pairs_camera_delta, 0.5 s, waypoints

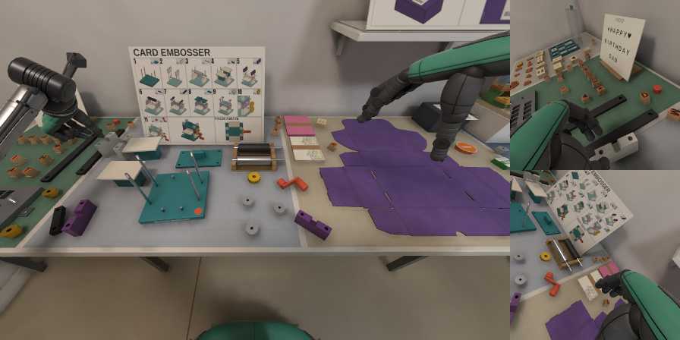R 227 -61 271, 0 69 73, -49 -63 60, 96, tips 15 -12 123, 21 106 124, 4 106 125, -13 107 122, -28 104 102. L -490 -108 512, 4 41 91, 100 6 -7, 30, tips 15 -25 124, 24 -69 125, 6 -69 125, -10 -40 66, -21 -39 60. Base. Head 0 32. Camera 383, 0 -69 -73

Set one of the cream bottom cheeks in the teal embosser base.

R: position x=+0 y=+0 z=+0 thumb thumb_x=+0 thumb_y=+0 thumb_z=+0 | L: position x=+0 y=+22 z=+33 rotation rx=+0.1 ry=+0.0 rz=+0.0 grip=+1 thumb thumb_x=+0 thumb_y=+0 thumb_z=+0 index index_x=+0 index_y=+0 index_z=+0 middle middle_x=+0 middle_y=+0 middle_z=+0 ring ring_x=+0 ring_y=+0 ring_z=+0 little little_x=+0 little_y=+0 little_z=-1 | base forward=+0 left=+0 turn_left=+0.0 | head pan=+0.1 tilt=+0.0
